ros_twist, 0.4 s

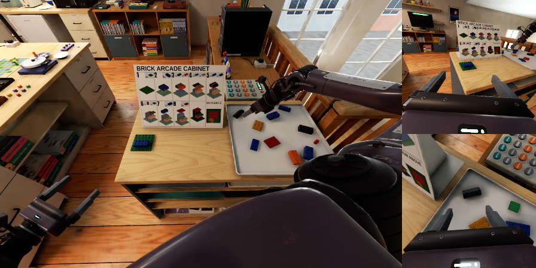R 479 -538 92, 50 7 -87, 14 -99 0, 78. L 461 198 130, 60 -78 -19, -79 -61 0, 110. Base. Head -31 51. Camera 119 -39 612, 54 -32 -78, -51 -86 0

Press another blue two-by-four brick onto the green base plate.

right_twist: {linear: {x: -0.064, y: -0.235, z: -0.007}, angular: {x: -0.01, y: -0.03, z: -0.38}}
right_gripper: {position: 0.078}
left_twist: {linear: {x: 0.000, y: -0.001, z: 0.000}, angular: {x: 0.00, y: 0.00, z: 0.00}}
left_gripper: {position: 0.110}
cmd_vel: {linear: {x: 0.000, y: 0.000}, angular: {z: 0.000}}
head: {pan: 0.00, tilt: 0.00}
